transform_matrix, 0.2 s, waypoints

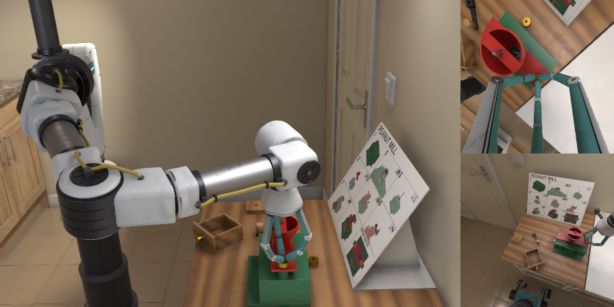R 508 -315 132, 2 18 -98, 18 -97 -17, 7, tips 0 -12 199, 10 4 199, -5 5 198. Camera 430 -1231 779, -2 92 -40, 100 0 -6
matrix: 0.983 0.185 0.020 0.508 0.178 -0.968 0.178 -0.315 0.052 -0.172 -0.984 0.132; gripper: 0.007; thumb: 0.000 -0.012 0.199; index: 0.010 0.004 0.199; middle: -0.005 0.005 0.198

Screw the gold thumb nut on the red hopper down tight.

matrix: 0.678 -0.735 0.007 0.506 -0.724 -0.666 0.179 -0.314 -0.126 -0.126 -0.984 0.123; gripper: 0.017; thumb: 0.000 -0.011 0.201; index: 0.010 0.006 0.199; middle: -0.019 0.009 0.203
